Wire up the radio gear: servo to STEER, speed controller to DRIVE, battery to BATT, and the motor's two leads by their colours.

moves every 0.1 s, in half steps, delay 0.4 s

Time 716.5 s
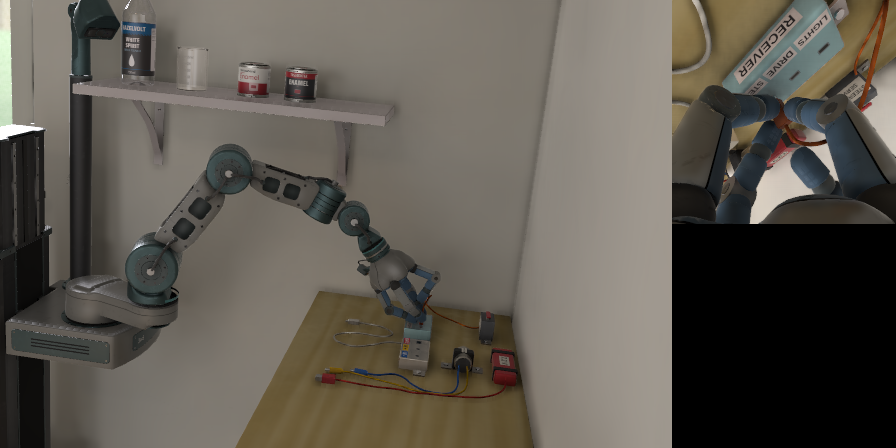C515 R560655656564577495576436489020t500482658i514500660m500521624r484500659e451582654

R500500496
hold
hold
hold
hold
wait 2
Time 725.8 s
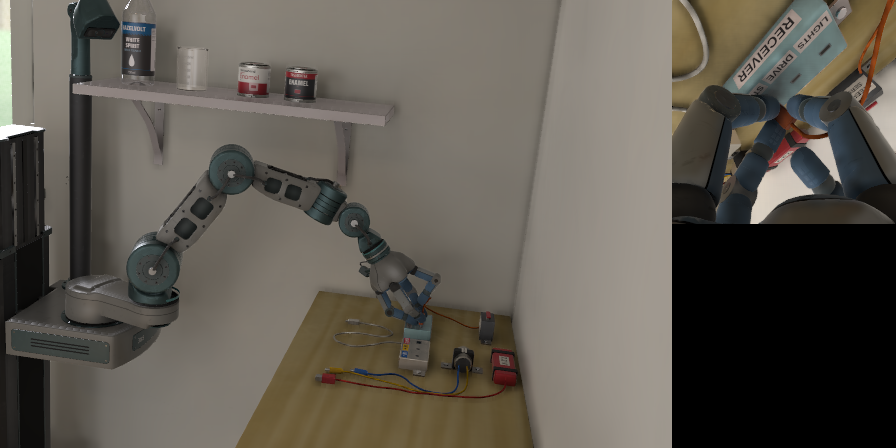C515 R561656656564577493576436486020t500482658i517500661m500521624r488500656e451582655

Rt500501500i495500497r501500500
Ri493500497
Rr503500499
hold
Ri496500499r503500498
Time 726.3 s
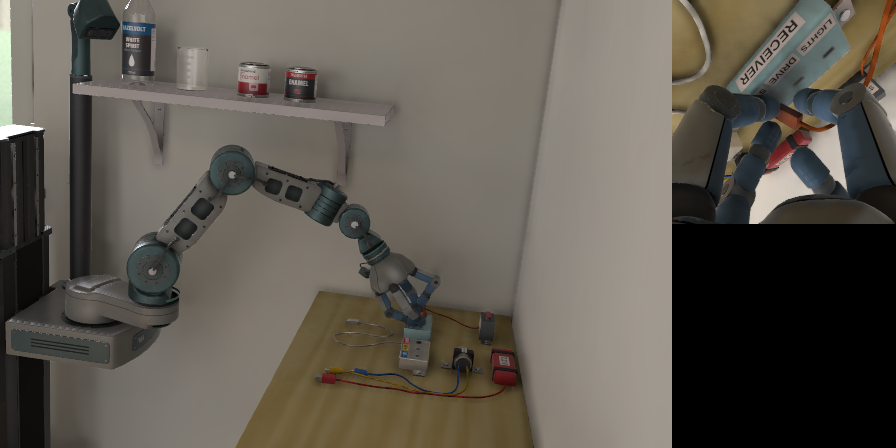C515 R561657656563577493576436486020t500482658i524500659m500521624r483500659e452583655

Ri494500498r504500498
Ri493500498r505500497
Ri493500497r506500497
Ri493500497r507500496
Ri489500496r508500496
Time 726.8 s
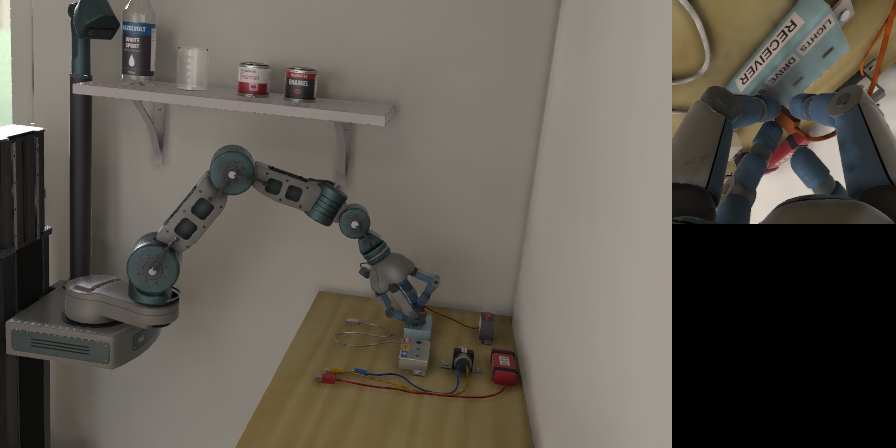C515 R561657656563577493576436487019t500482658i519500658m500521624r485500658e452583655

Ri489500498r509500496
Ri491500499
Ri490500498r510500496
Ri487500495r511500496
Ri485500492r512500496
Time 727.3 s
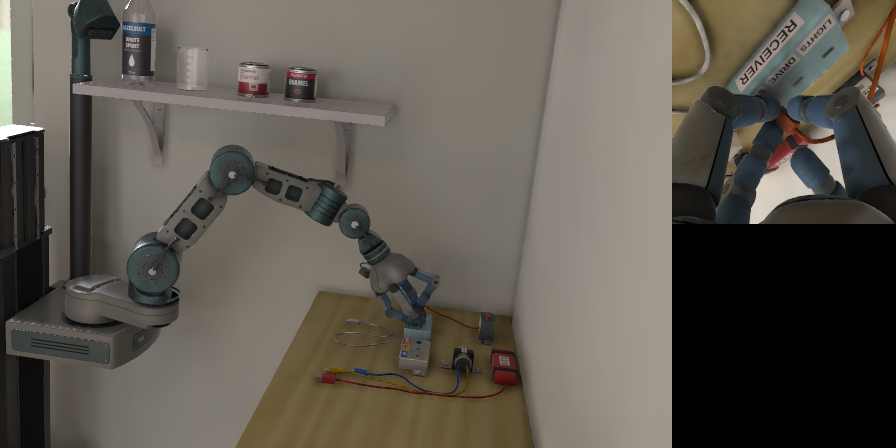C515 R561657656563577493576436487019t500483658i517500658m500521624r485500658e452583655

hold
hold
hold
hold
hold
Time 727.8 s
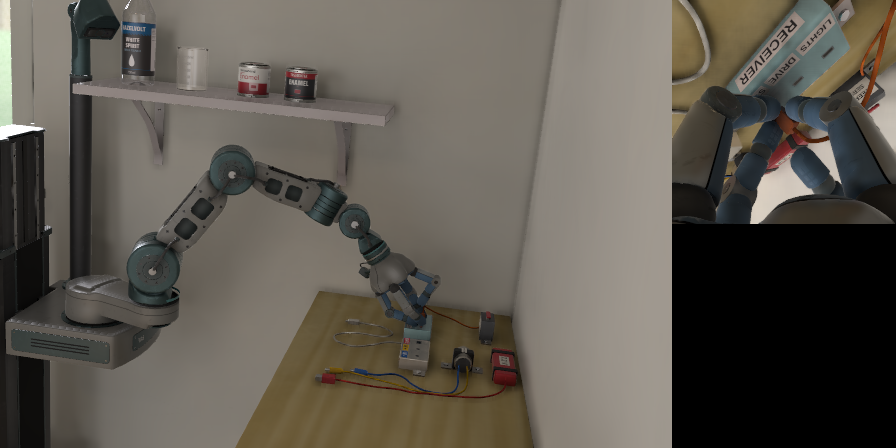C515 R561657656563577493576436487019t500483658i514500659m500521624r485500659e452583655

hold
R500502502
hold
hold
R500496502i500500498r502500497
R500490500i501500498r500500498
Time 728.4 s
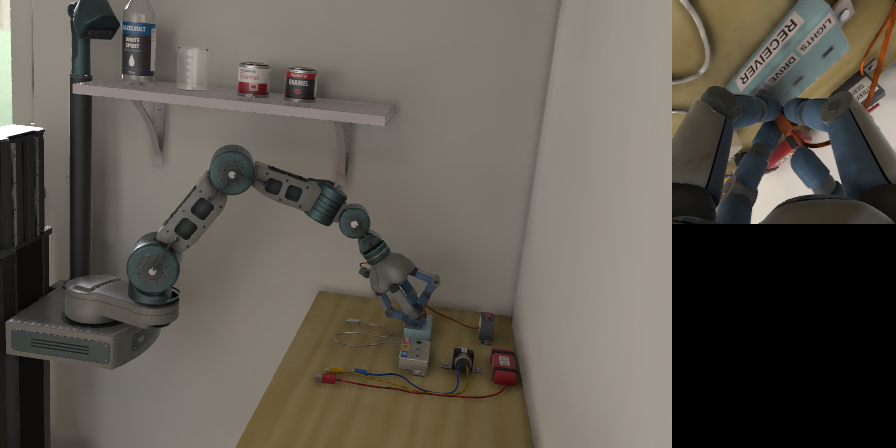C515 R561657656563577493576436486019t500483658i514500658m500521624r484500660e452583655

R500484502i501500498r499500498
R500486500i498500497r502500497
R500492498i495500498r506500496
R500496498i493500499r509500496
R500498498i492500500r510500497
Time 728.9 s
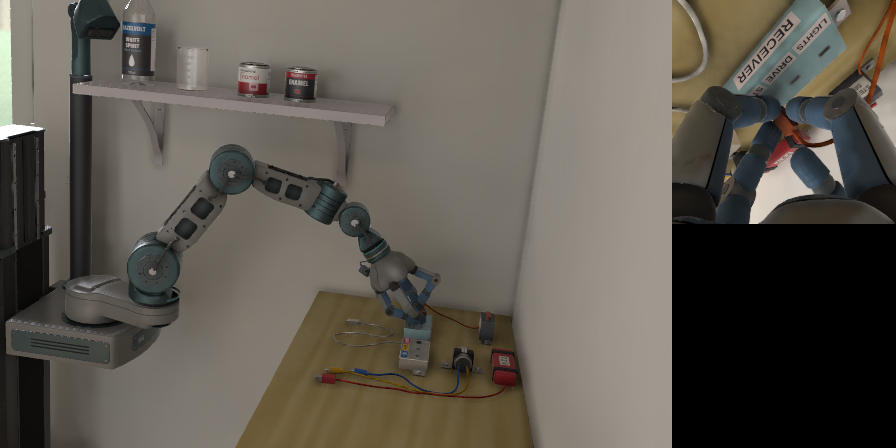C515 R561655656563577493576436487019t500483658i516500657m500521624r483500658e451582655

Rr510500498
Ri491500498r508500499
Ri489500496r509500498
R498498500i488500494
R488492505500500502500
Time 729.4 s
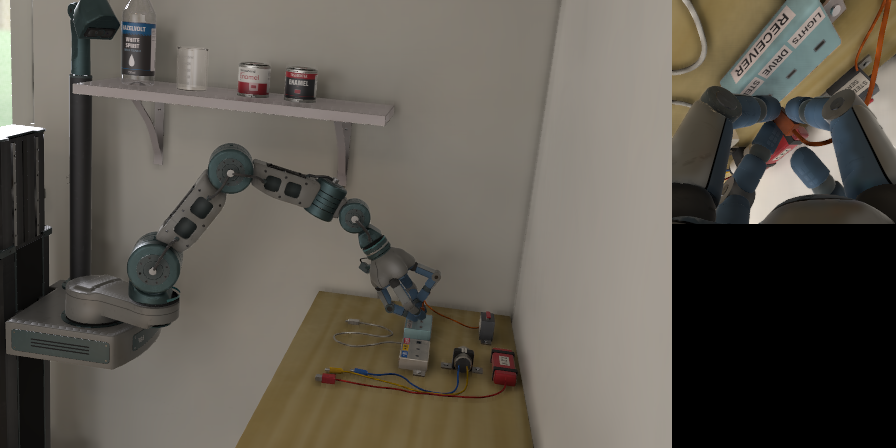C515 R561654656563577493576436487019t500483658i515500659m500521624r486500658e451582655

R475488513501500506500
R458486526502500518500
R448490539503500530500
R442494546504500536500
R443500548504502538500
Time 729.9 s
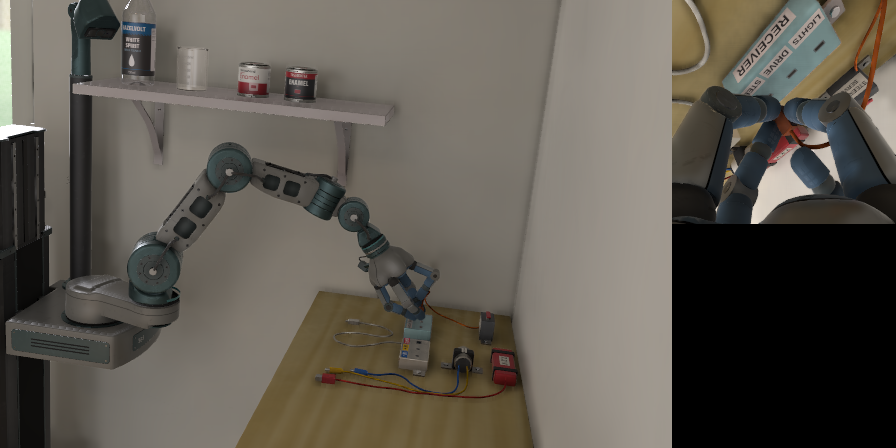C515 R558653657562578493577438486019t500483658i513500659m500521624r484500660e449581655

R444502548506502538500
R445508550506500536500
R447514550504500536500
R451522549504500538500
R454534547504500538500
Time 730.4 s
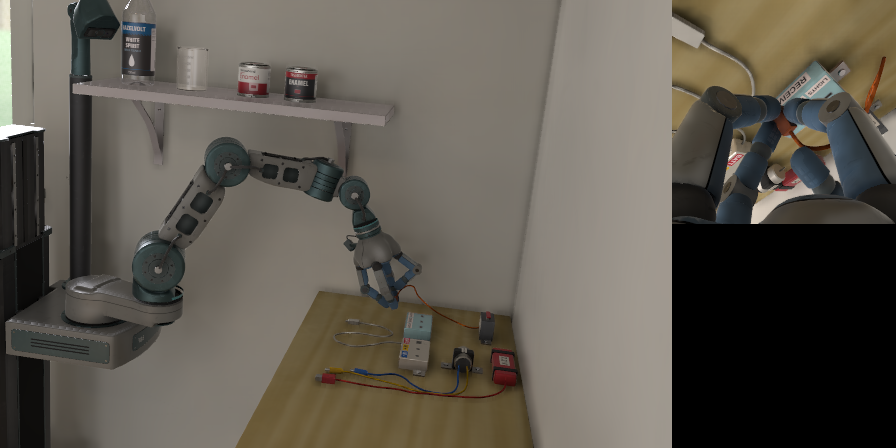C515 R543652669536593496592463484019t500483658i513500659m500521624r484500660e449580661

R464540538503500534500e537530510
R478536524502500520500
R489530511503500510500
R496520504
R500512500
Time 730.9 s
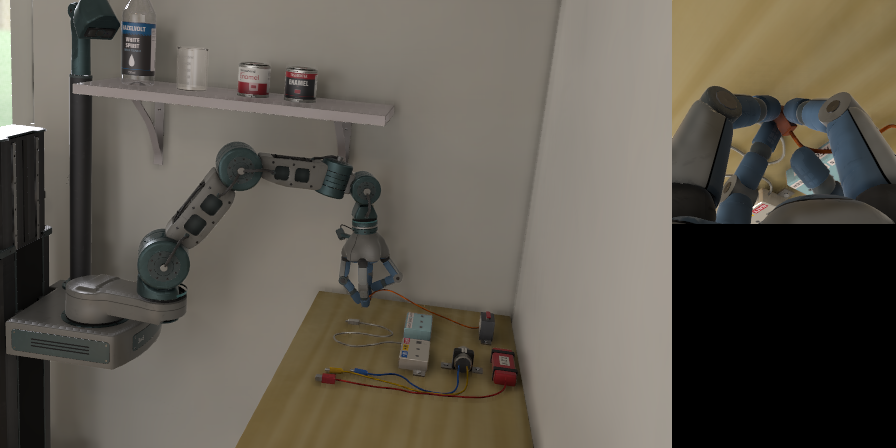C515 R529659681506600499599494484019t500483658i513500659m500521624r484500660e456584666

hold
hold
hold
Rt500485500i501500498r500500498
Ri505500499r497500499
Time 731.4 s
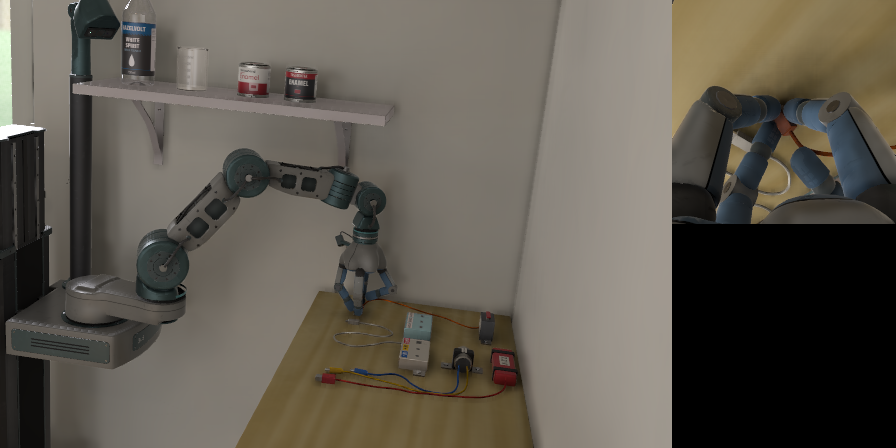C515 R528663682501600500599499484019t500483658i513500659m500521624r484500660e458586666

Ri506500499r496500499
Ri503500499r499500498
Ri498500500r503500498
Ri496500500r505500499
Ri496500500
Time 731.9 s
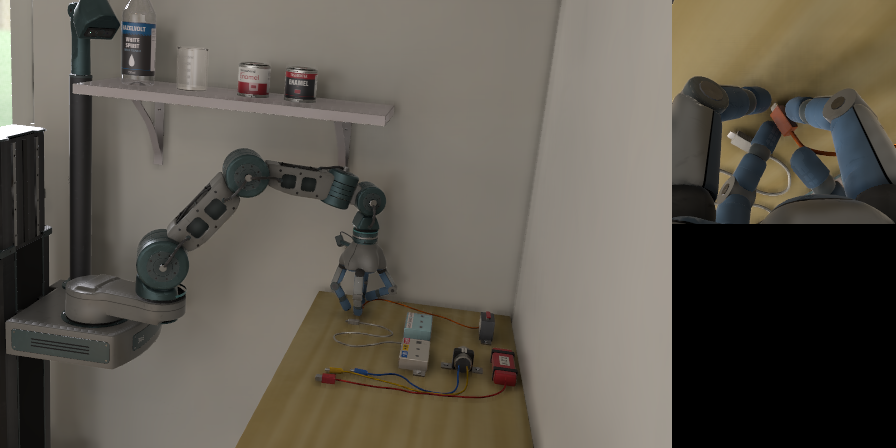C515 R528663682501600500599499484033t500469658i517500658m500521624r482500659e458586666

hold
hold
hold
Ri508500500r492500500
hold
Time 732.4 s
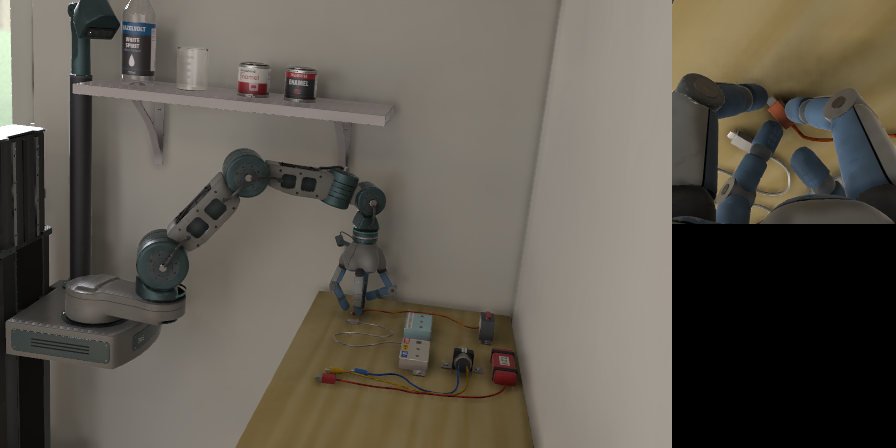C515 R528663682501600500599499484034t500468658i515500658m500521624r485500658e458586666

Ri506500500r492500499
Rr496500499
Rr499500500
hold
Rr501500500
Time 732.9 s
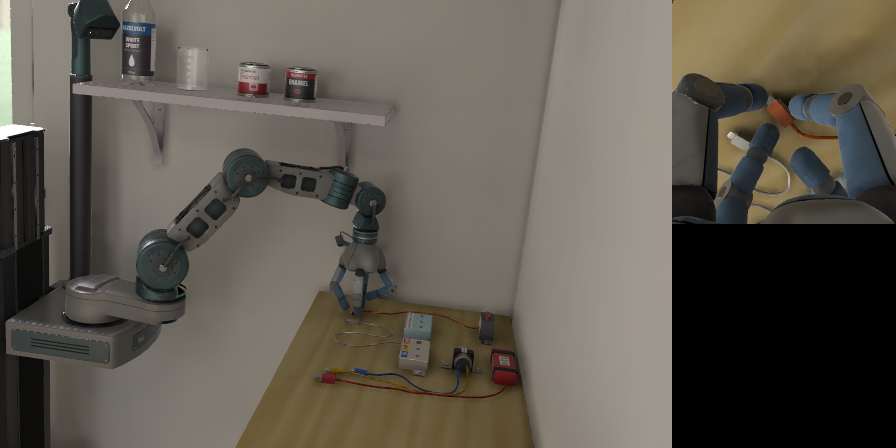C515 R528663682501600500599499484034t500468658i521500658m500521624r478500658e458586666

Rr501500500
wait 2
R504502500498502500500
R506506499498504500500
R508508499500504500500
R506506497
R504504498
R502504500
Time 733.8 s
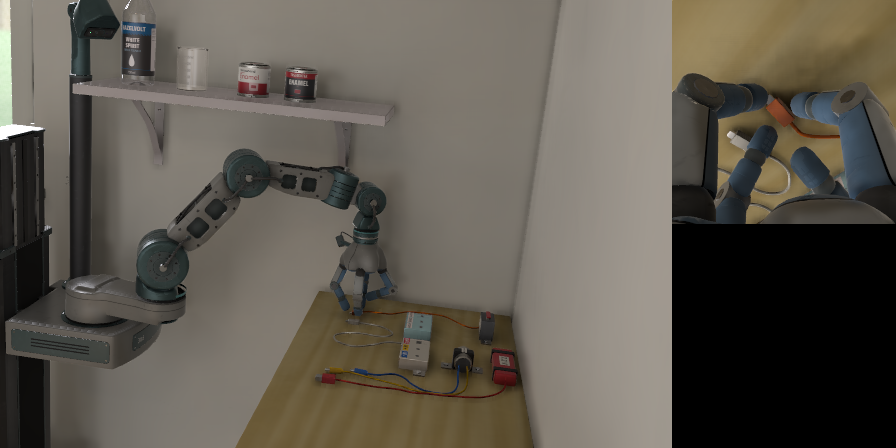C515 R529664682501600499598499483034t500468658i522500658m500521624r478500657e458586667

R500504500
R500504500
hold
Rt500499500
Rt500498500
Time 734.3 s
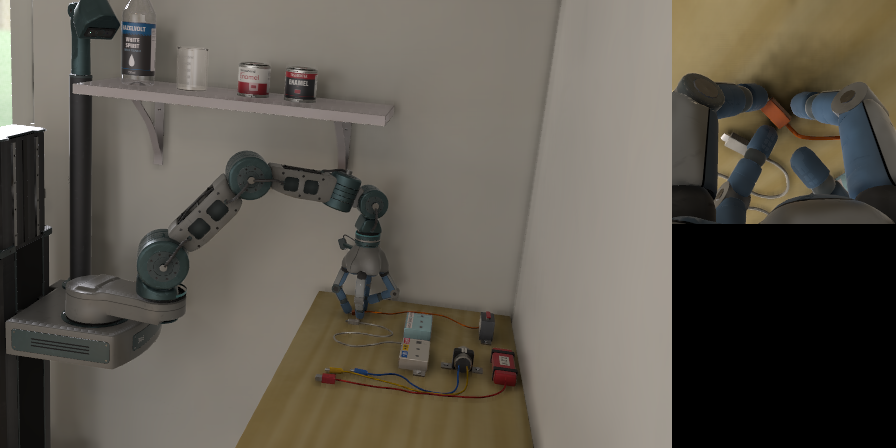C515 R530665682501600500598499481034t500468657i522500658m500521624r478500657e459587667

Rt500498501
Rt500498501i492500500r508500500
hold
Rt500498501r508500500
Rr506500500
Rt500499501i498500500r508500499
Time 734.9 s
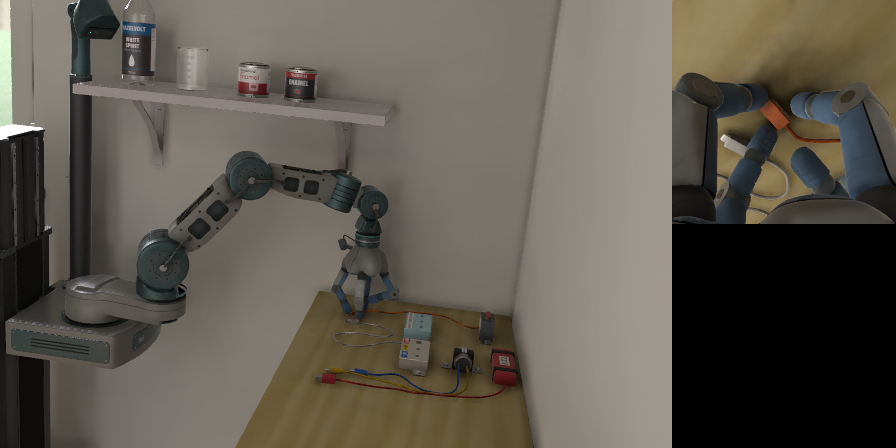C515 R530665682501600500598499481034t500467657i520500658m500521624r479500658e459587667

Rr510500498
Rt500501500r511500497
Rt500502499r512500495
Rt500501499r512500493
Rr508500495
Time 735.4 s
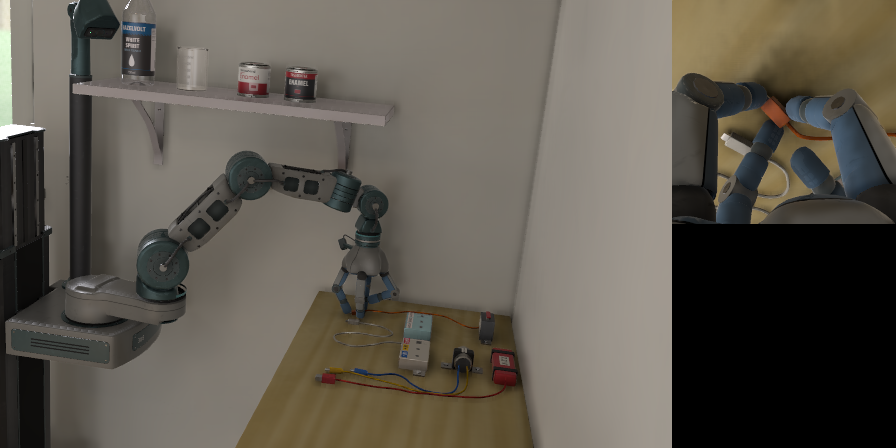C515 R530665682501600500598499481035t500466658i516500659m500521624r487500659e459587667

Rr504500496
Rr503500497
R498504502r502500497
Rr505500496
R500502500r507500496
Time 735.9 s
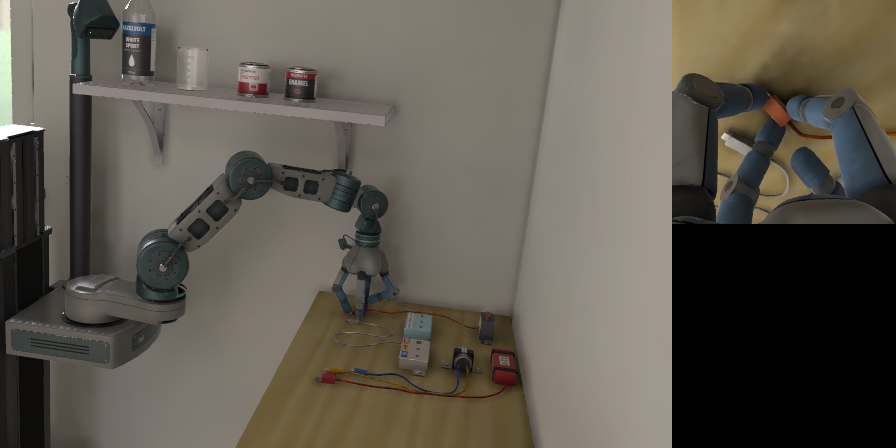C515 R530665682501600500598498481034t500467657i517500659m500521624r488500659e459587667

R502498496498500498500r509500496
R505490493498500496500r510500496
R513478489499500494500r511500497
R520470482499500492500
R524474476497500492500r509500498
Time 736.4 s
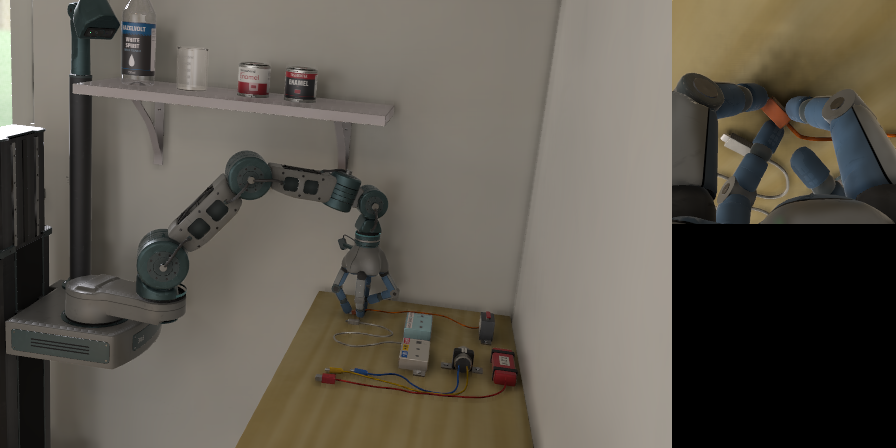C515 R530665682502600499598498481034t500467657i516500659m500521624r487500657e459587667

R526480475497500492500r506500498
R522488482499500494500r504500497
R517492486500500496500
hold
R504498498500500498500
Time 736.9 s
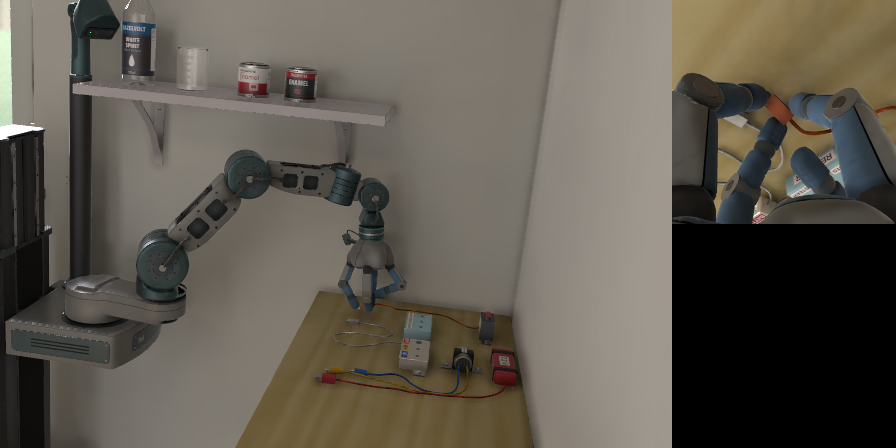C515 R535659677508600498598492482034t500467657i520500660m500521624r490500658e459587666

R500500500
hold
Rt500511500r498500500
Rt500515500r497500500
Rt500515500r497500500
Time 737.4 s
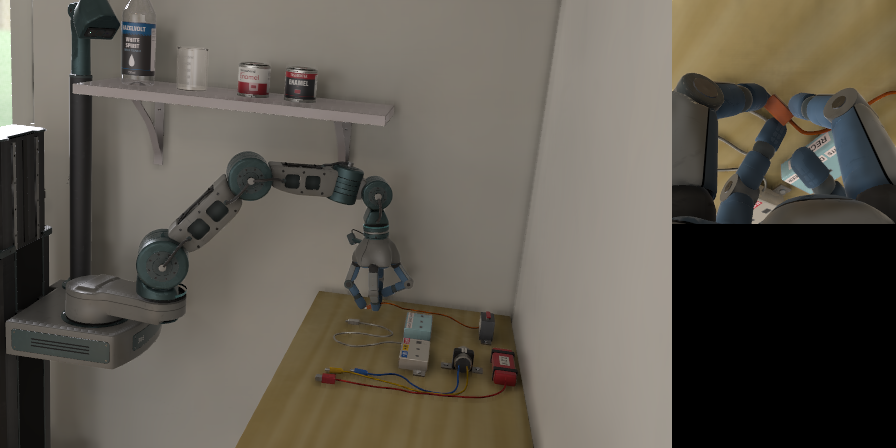C515 R537658675510599498598489482034t500467657i519500660m500521624r490500657e460587665

Rt500512499
Rt500505499r503500498
Rr507500498
Rt500498499r510500497
hold
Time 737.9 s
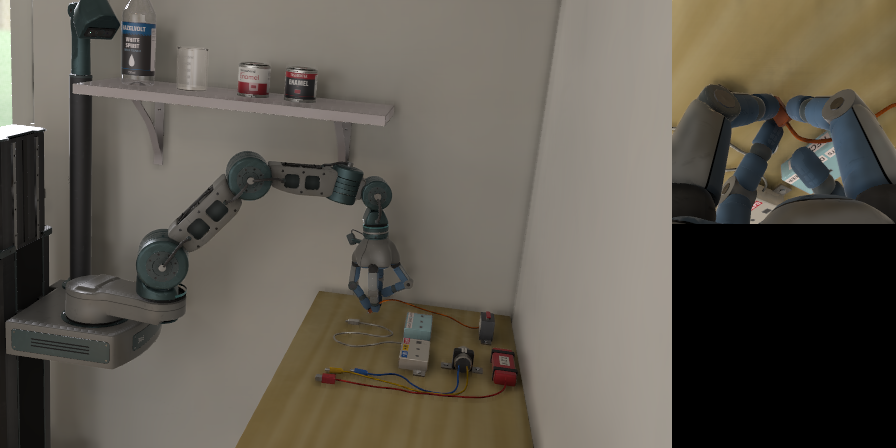C515 R537658675510599498598489482018t500484658i516500659m500521624r485500658e460587665

Rt500497500r502500499
Rr501500499
hold
Rr503500498
Rr505500497
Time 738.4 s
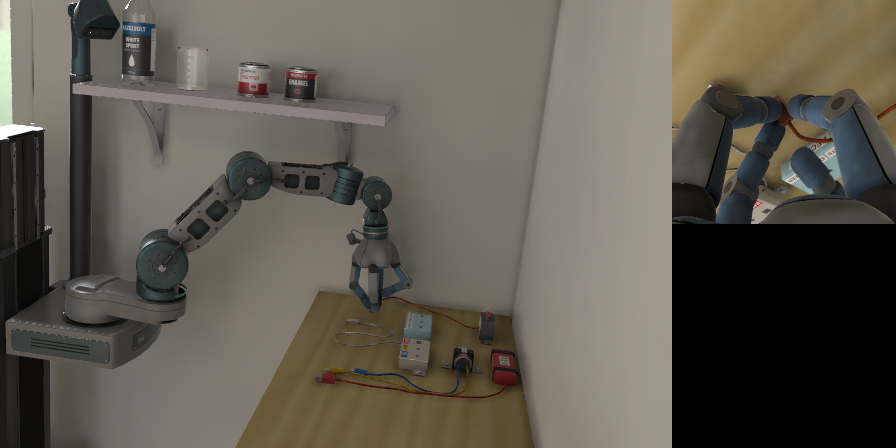C515 R537658675510599498598489482019t500483657i518500660m500521624r488500658e460587665

R500498500r506500496
R502490496499500494500
R507480491499498486500
R518468480498496476500
R531462471499496468500
